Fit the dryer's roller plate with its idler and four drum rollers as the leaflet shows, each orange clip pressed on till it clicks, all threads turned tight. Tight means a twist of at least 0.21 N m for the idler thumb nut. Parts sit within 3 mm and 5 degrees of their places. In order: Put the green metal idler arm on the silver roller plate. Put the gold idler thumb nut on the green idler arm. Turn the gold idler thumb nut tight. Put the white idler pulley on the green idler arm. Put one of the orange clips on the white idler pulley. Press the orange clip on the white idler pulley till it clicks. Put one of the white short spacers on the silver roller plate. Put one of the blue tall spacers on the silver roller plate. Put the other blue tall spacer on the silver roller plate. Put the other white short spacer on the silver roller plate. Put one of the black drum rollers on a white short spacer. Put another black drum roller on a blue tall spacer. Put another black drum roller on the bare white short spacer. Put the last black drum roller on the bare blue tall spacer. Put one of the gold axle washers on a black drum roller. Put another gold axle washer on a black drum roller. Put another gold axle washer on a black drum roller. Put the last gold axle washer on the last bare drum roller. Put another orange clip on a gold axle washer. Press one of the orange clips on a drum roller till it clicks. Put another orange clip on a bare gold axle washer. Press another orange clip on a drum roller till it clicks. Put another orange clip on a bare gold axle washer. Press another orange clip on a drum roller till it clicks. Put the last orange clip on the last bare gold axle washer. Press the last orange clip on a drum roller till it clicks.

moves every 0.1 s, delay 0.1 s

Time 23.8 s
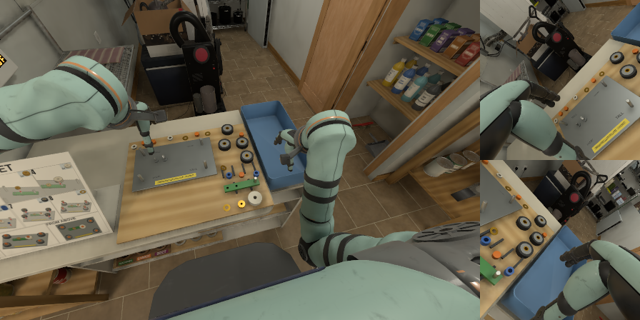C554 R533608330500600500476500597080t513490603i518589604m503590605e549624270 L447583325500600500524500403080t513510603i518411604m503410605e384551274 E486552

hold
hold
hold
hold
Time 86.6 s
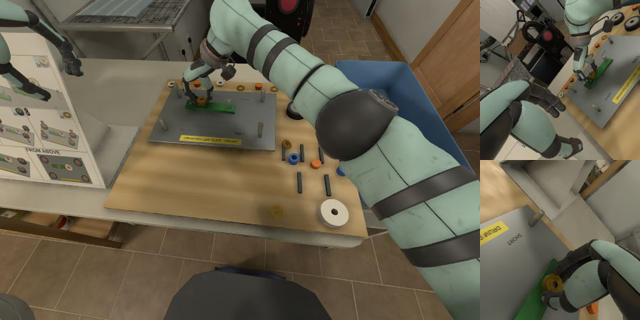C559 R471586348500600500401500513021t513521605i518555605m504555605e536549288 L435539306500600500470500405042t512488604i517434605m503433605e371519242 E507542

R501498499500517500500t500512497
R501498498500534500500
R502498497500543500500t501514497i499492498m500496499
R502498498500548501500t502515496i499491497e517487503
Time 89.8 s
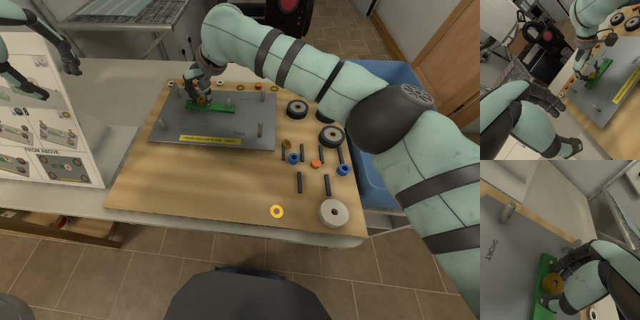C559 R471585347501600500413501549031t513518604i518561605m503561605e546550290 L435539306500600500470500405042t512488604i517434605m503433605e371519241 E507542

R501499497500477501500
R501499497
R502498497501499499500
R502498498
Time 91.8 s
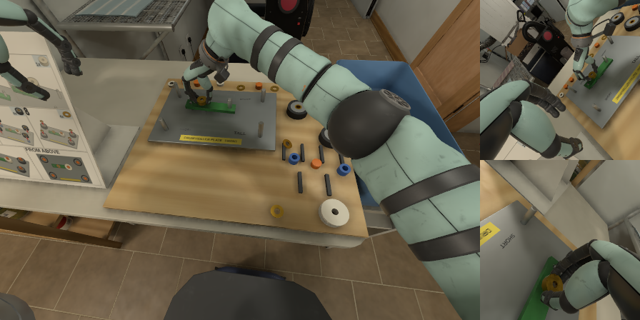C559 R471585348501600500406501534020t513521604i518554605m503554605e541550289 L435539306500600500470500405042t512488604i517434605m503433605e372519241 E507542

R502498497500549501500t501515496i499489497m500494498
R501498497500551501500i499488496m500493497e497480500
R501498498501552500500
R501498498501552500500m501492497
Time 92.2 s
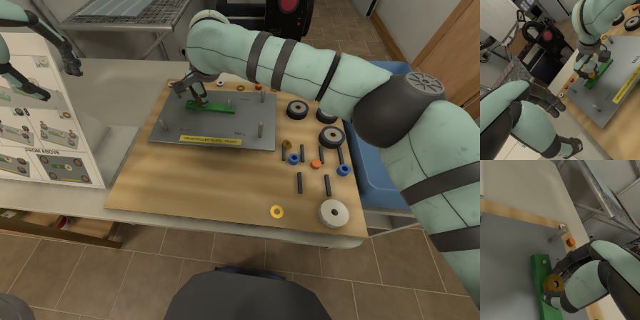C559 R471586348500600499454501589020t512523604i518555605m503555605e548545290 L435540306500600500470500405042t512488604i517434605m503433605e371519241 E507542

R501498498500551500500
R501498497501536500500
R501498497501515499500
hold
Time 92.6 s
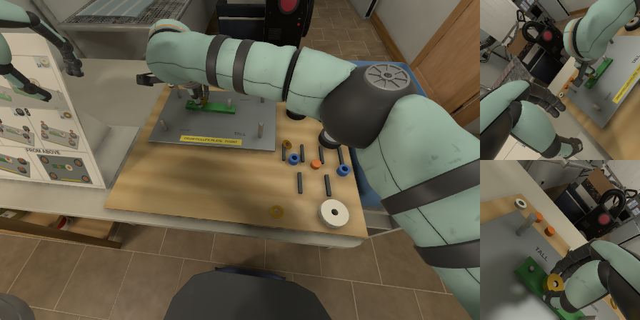C559 R471586348500600500513500599020t512523604i518555605m504555605e535540287 L435540306500600500470500405042t512488604i517434605m503433605e372519241 E507542

R502498497500501500500
hold
Rt502513497i499489497m500493498
Rt501506499i499495499m500497499
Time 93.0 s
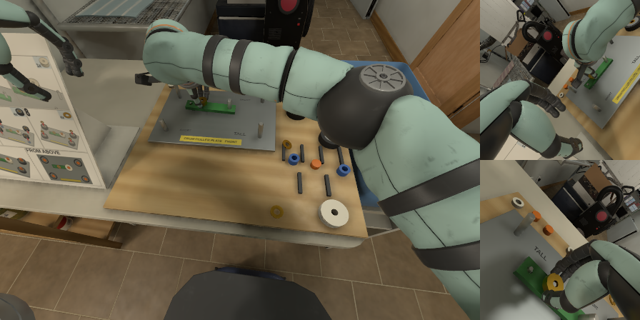C559 R471586348500600500515500599020t513522604i518555605m504555605e533540287 L435540306500600500470500405042t512488604i517434605m503433605e371519241 E507542

Rt500499500i500501500m500501500
R501498497
R501498497t500498500i500501500m500502500
Rt500498500i500501500m500502500
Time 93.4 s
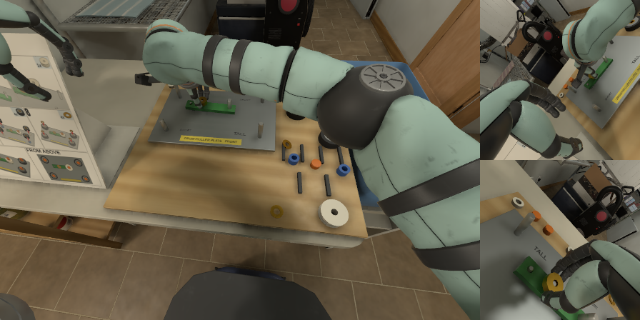C559 R471586348500600500515500599024t513521604i519557606m504557606e533540287 L435540306500600500470500405042t512488604i517434605m503433605e371519242 E507542

Rt500496500i500503500m500503500
Rm500503500
Ri500503499
Rt500499500
R501498499500499500500i499501500
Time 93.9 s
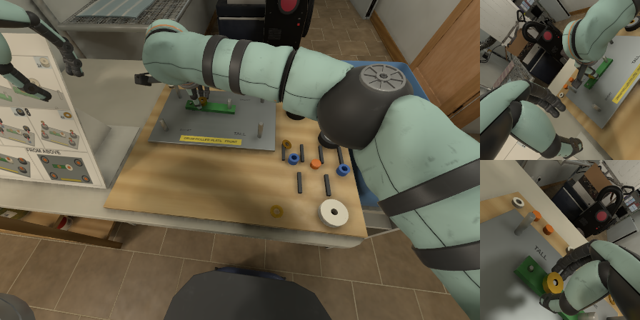C559 R471586348500600500515500599030t513518604i519560606m504561606e533540287 L435540306500600500470500405042t512488604i517434605m503433605e371519242 E507542

R501498499500484500500
R501499498500463500500e532506509
R502499498500452500500
R502498499500449501500
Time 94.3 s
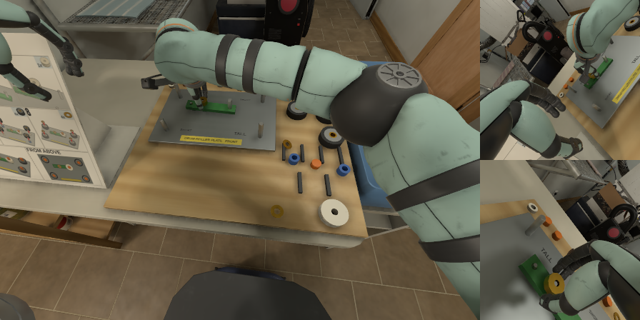C559 R471586348501600500488500599031t513517604i518561606m504561606e540541289 L435540306500600500470500405042t512488604i517434605m503433605e372519242 E507542

R502498499500447501500
R501498499500448501500
R501498500500451501500
R501498500500454501500
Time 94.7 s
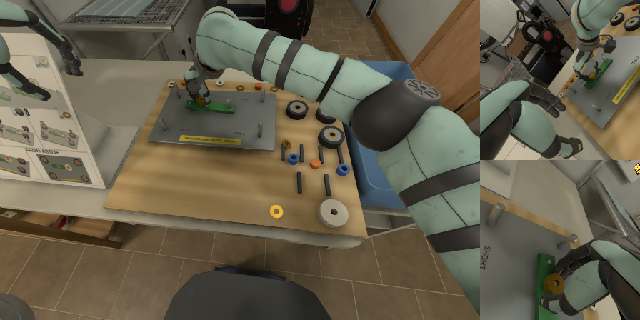C559 R471586348501600500421501561031t513517604i518561606m504561606e548548290 L435539306500600500470500405042t512488604i517434605m503433605e371519241 E507542

R501498498501463501500
R501499497501480500500
hold
hold
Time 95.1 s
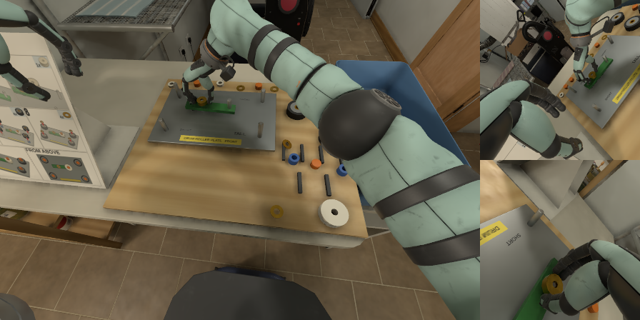C559 R471586348500600500401500513031t513517604i518561606m504561606e536548288 L435540306500600500470500405042t512488604i517434605m503433605e371519241 E507542

hold
hold
Rt500502500i500497500m500497500
R501498497t500505500i500494500m500494500
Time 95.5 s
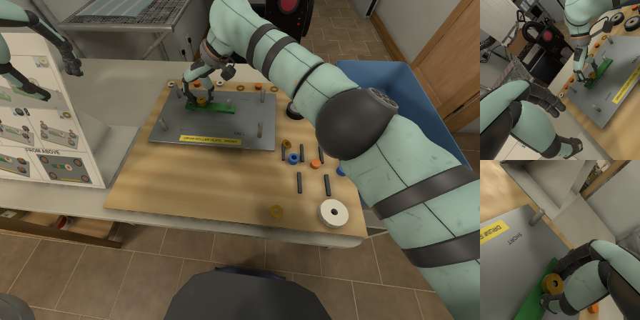C559 R471586348500600500401500513031t513517604i518561606m504561606e535548288 L435539306500600500470500405042t512488604i517434605m503433605e371519242 E507542

Ri500494500
Rt500504500i500494500m500494500
Rt500499500i500494500m500494500
Rt500502499i500497499m500498499
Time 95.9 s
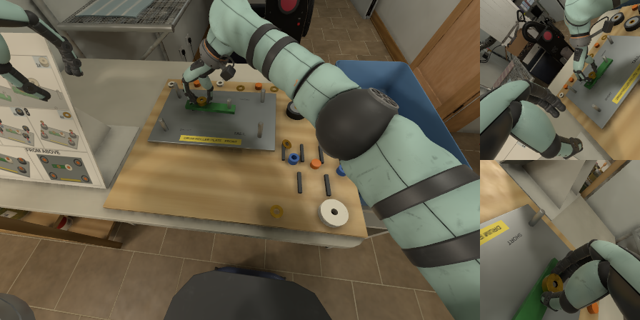C559 R471586348500600500401500513023t513520605i518556606m504555606e535548288 L435539306500600500470500405042t512488604i517434605m503433605e371519242 E507542

Rt501509498i500494498m500497498
Rt501516496i499492497m500496498
R502498498500501501500t502518496i499490497m500495498
R502497499500515500500
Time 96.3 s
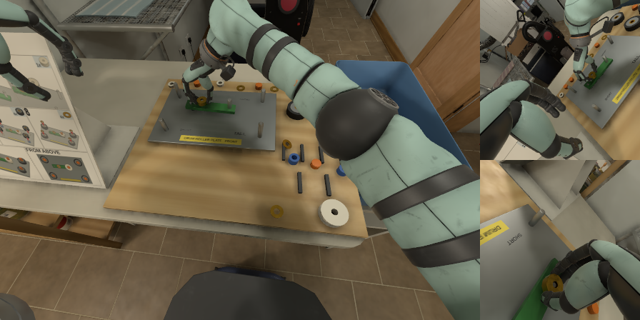C559 R471586348500600500401500513020t513521604i518554605m503554605e535548288 L435539306500600500470500405042t512488604i517434605m503433605e371519242 E507542

R502498498500533500500i500489497m500494498
R502498498500543501500t500516495
R502498498500548501500i499488496e518485503
R501498497500550500500
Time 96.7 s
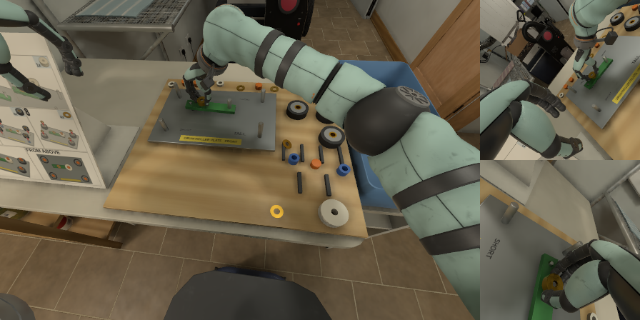C559 R471586348501600500420501560019t513522604i519555606m503554606e547550290 L435540306500600500470500405042t512488604i517434605m503433605e371519241 E507542

R501498497500551500500
R501498498500552501500
R501498498501552500500
R502498497501542500500
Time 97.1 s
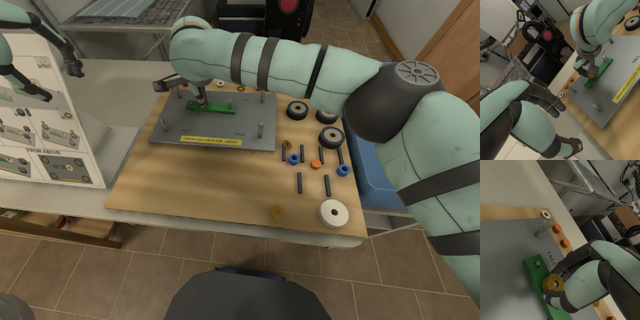C559 R471586348500600499486501599020t512523604i517555606m503555606e543541289 L435540306500600500470500405042t512488604i517434605m503433605e371519241 E507542

R502498497501522500500
hold
hold
hold
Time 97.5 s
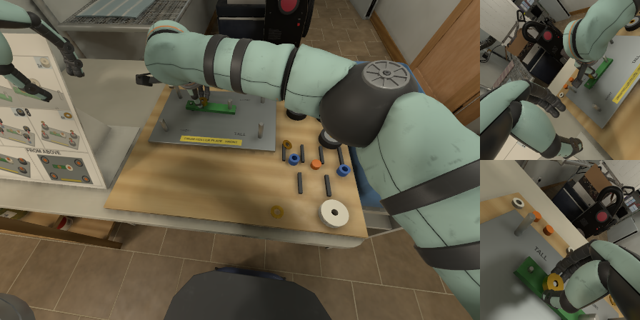C559 R471586348500600500515500599020t513523604i517555606m503555606e534539287 L435540306500600500470500405042t512488604i517434605m503433605e372519242 E507542

Rt500508498i500493498m500496498
Rt500501500i500499500m500499500
Rt500499500i500501500m500501500
Rt500498500i500501500m500502500
R501498498t500498500i500501500m500502500
Rt500497500i499502500m500502500
Rt500496500i499505499m500505499
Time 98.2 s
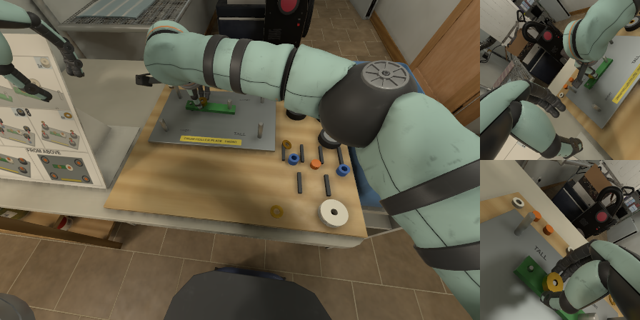C559 R471586348500600500515500599025t513520604i518558606m503558606e534539287 L435540306500600500470500405042t512488604i517434605m503433605e371519242 E507542

hold
Rt499498500i500503499m500503499
Ri501500500
R501498498500490500500
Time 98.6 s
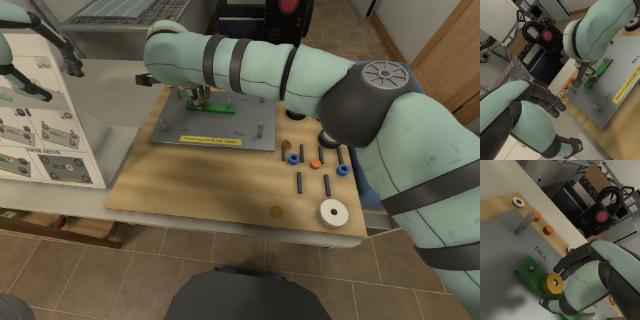C559 R471586348500600500515500599032t513517604i517563605m503562605e533539287 L435540306500600500470500405042t512488604i517434605m503433605e371519242 E507542

R501499498500470500500
R501499499500454500500i500499500e535510509
R502498499500449500500m501499500
R502498499500448500500
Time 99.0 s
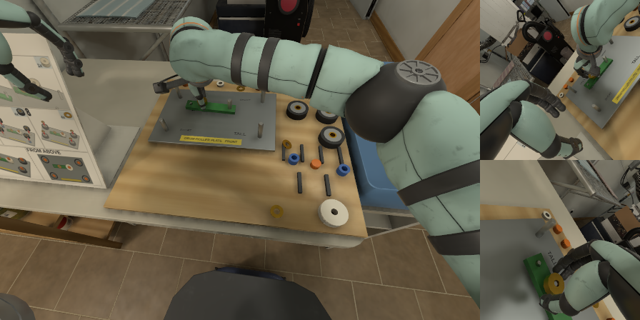C559 R471586348501600500465500594032t512517604i518562605m503562605e543541290 L435540306500600500470500405042t512488604i517434605m503433605e371519242 E507542

R501498499500448501500
R501498499500450501500
R501498499500454500500
R501499499500459500500
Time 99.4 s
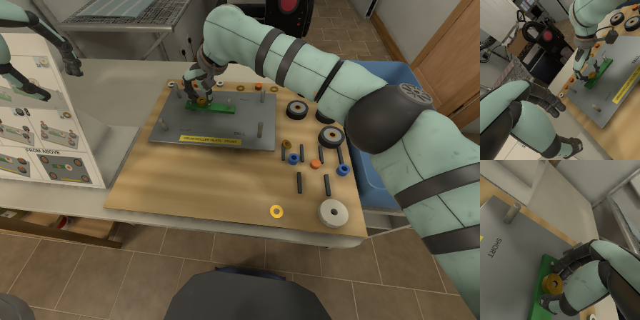C559 R471586348501600500410501543032t512517604i518561605m504561605e547549290 L435540306500600500470500405042t512488604i517434605m503433605e371519241 E507542

R501500498500475501500
hold
R502498497500499500500
hold
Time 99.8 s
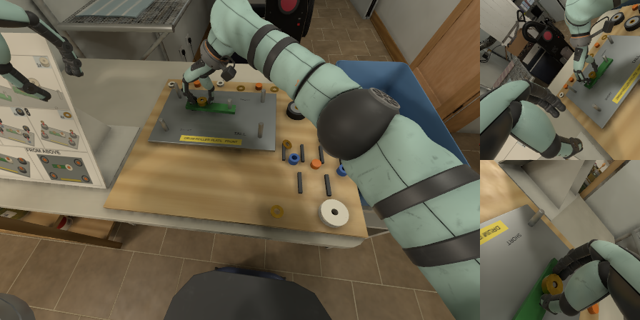C559 R471586348500600500401500513032t512517604i518561605m504561605e536548288 L435540306500600500470500405042t512488604i517434605m503433605e371519242 E507542

hold
Rt500502500i500497500m500498500
Rt500505500i500495500m500496500
Rm500496500
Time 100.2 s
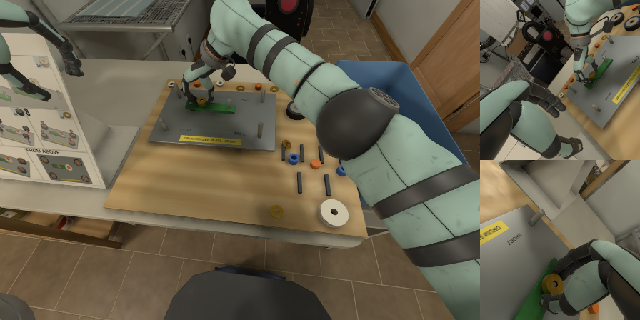C559 R471586348500600500401500513030t512518604i518560605m504560605e536548288 L435540306500600500470500405042t512488604i517434605m503433605e371519241 E507542

Rt500504500i500495500m500496500
Rt500499500i500495500m500496500
Rt500498500i500499500m500496500
Rm500496500
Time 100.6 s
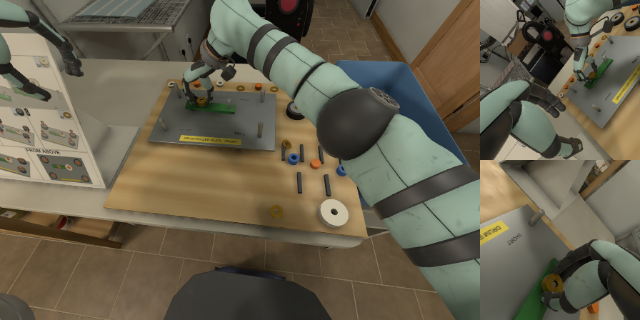C559 R471586348500600500401500513023t513519604i518556606m504556605e536548288 L435540306500600500470500405042t512488604i517434605m503433605e371519242 E507542

Rt500505499i500496499m499500500
Rt501512498i499492498m500498499
Rt501511498i499493498
R502498498501503500500t501510498i499493498
R501498499501518499500t500511498i500492498m500497499
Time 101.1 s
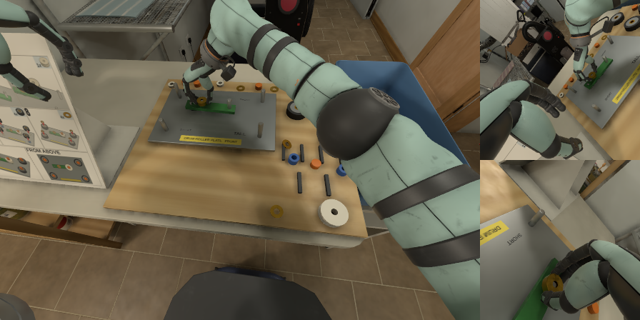C559 R471586348500600500401500514021t513521604i518555605m504555605e536548288 L435540306500600500470500405042t512488604i517434605m503433605e371519242 E507542

R501498498500535500500t501512497i500491497m500496498
R502498498500544501500t501513496i500490497
R502498498500549501500t501515496i499489497m500495498e515483503
R501498497500551501500
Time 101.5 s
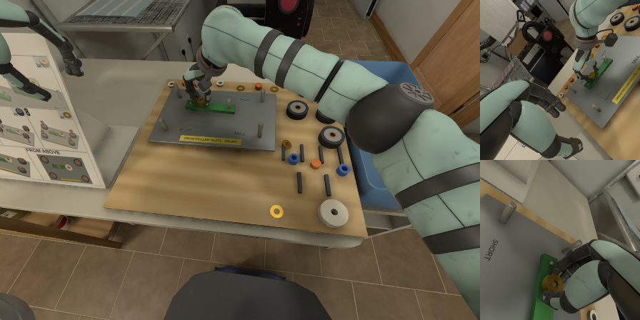C559 R471586348501600500422501563020t512522604i519555605m504555605e547549290 L435540306500600500470500405042t512488604i517434605m503433605e371519241 E507542

R501498498500552501500
R501498498500552500500i499488496
R501498498500551500500
R501498497501538500500
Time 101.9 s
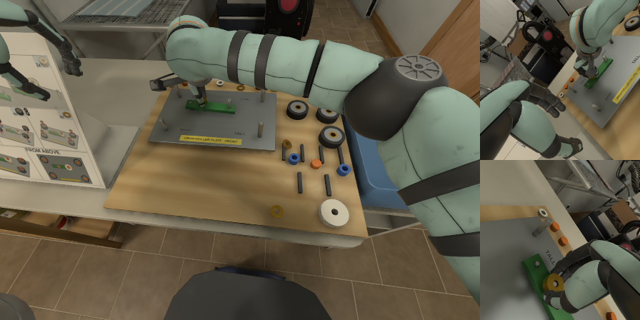C559 R471586348500600499490501600020t512523604i518555606m503555605e542539289 L435539306500600500470500405042t512488604i517434605m503433605e371519241 E507542

R501498497501517499500
hold
hold
Rt503513497
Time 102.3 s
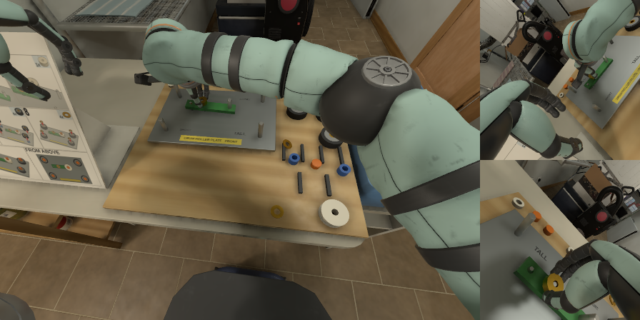C559 R471586348500600500515500599020t512523604i519555605m503555605e533538286 L435539306500600500470500405042t512488604i517434605m503433605e371519241 E507542

Rt501506499i499495499m500497499
Rt499500500i500501500m500501500
Rt500499500
Rt500498500i500501500m500502500
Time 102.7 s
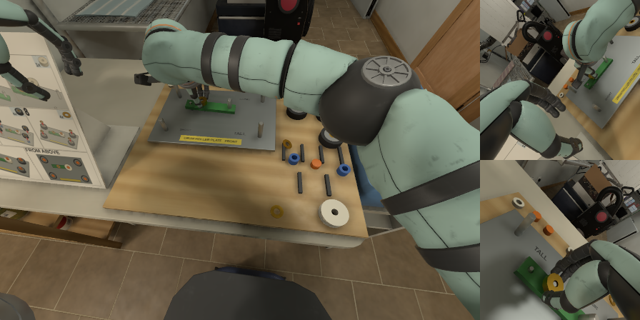C559 R471586348500600500515500599022t512522604i519556606m503557605e533538287 L435539306500600500470500405042t512488604i517434605m503433605e371519241 E507542

Rt500498500i500501500m500502500
Rt500496500i500502500m500503500
Rt500497500i500503500m500503500
hold
Ri500503500
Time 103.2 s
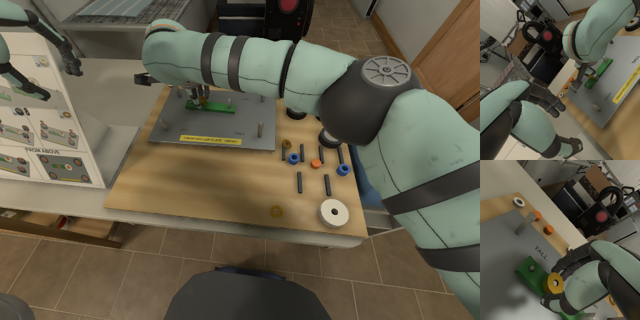C559 R471586348500600500515500599028t512518604i519559606m503560605e533538287 L435539306500600500470500405042t512488604i517434605m503433605e371519242 E507542

hold
R501498499500487500500t501499500i499501499
R501498499500465500500e531504508
R502499498500452501500
R502498498500448501500
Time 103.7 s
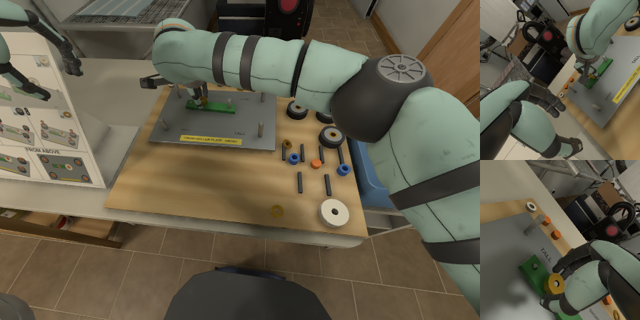C559 R471586348501600500490500599031t512517604i518561605m503561605e540538289 L435540306500600500470500405042t512488604i517434605m503433605e372519242 E507542

R502498499500448500500
R501498500500448500500
R500498499500450501500
R501498499500455501500
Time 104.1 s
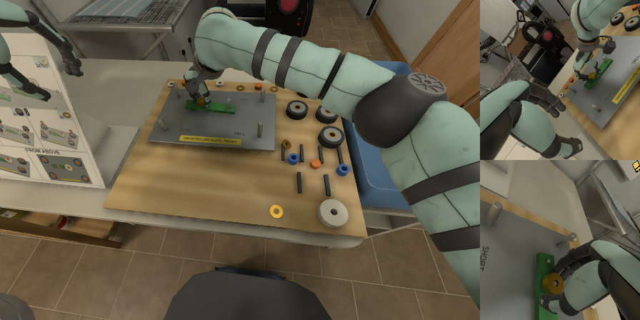C559 R470586348501600500422501562031t513517604i518562605m503561605e548547290 L435539306500600500470500405042t512488604i517434605m503433605e371519241 E507542

R502498499500462501500
R501499497500478501500
hold
hold
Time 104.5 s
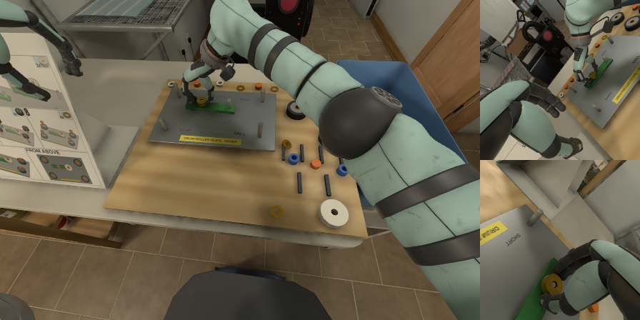C559 R471586348500600499401500513032t513517604i518562605m503561605e536548288 L435540306500600500470500405042t512488604i517434605m503433605e371519241 E507542

hold
hold
Rt500501500m500499500
R501498498t500505500i500496500m500495500
